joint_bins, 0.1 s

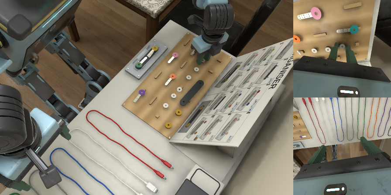R joints 146 65 -82 110 -68 114 -130, 425 -345 272, 0 1 -100, 0 -100 -1, 110. L joints 116 45 -91 97 86 -86 -155, 541 238 18, 0 0 -100, 47 88 0, 25. Torso joints 345. Base. Camera 660 -363 813, -23 40 -89, 84 53 2

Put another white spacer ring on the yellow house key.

128 128 128 128 128 128 128 255 128 128 128 130 126 129 129 25 128 128 128 128
